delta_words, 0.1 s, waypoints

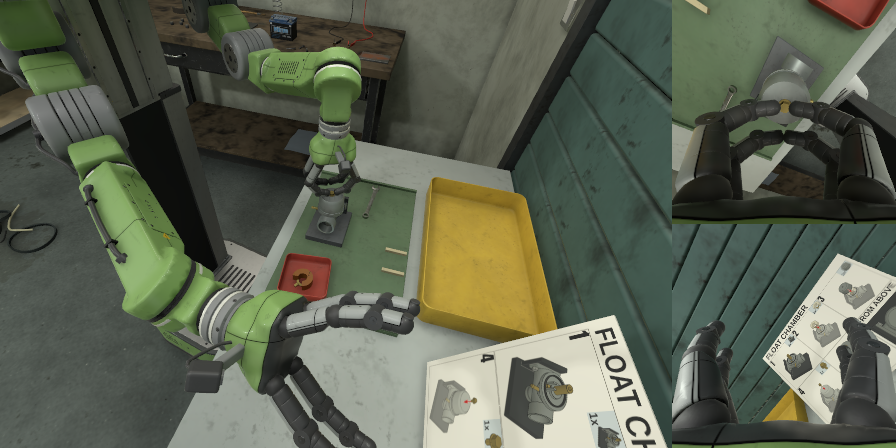R 57 298 87, 89 -11 -44, -18 80 -57, 126, tips 18 -74 147, 18 74 147, -18 74 147, -18 -74 147. L 18 473 556, 0 100 1, -97 0 -25, 7, tips 18 12 131, 18 -11 132, -18 -7 130, -18 7 130. Base. Camera 591, 5 72 69, 100 -7 0

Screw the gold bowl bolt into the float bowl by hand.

R right 0t500500500i500500500m500500500r500500500 L left 1 ccw 6 open 6t500503500i500496500m500498500r500502500 B500500500
